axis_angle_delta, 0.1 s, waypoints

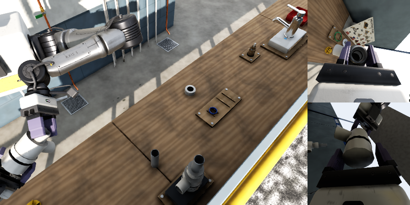R 537 39 288, -23 85 47, -43 -52 74, 82. L 516 140 342, 89 -15 -43, 35 -38 86, 42. Base. Camera 934 282 901, -55 26 -80, 43 90 0

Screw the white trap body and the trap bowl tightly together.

right position: 0.0 0.0 0.1; rotation: 0.19 -0.86 -0.48 16.0
left position: -0.1 0.0 -0.1; rotation: -0.23 0.88 0.42 10.8; gripper: 3.2
base: 0.0 0.0 0.0
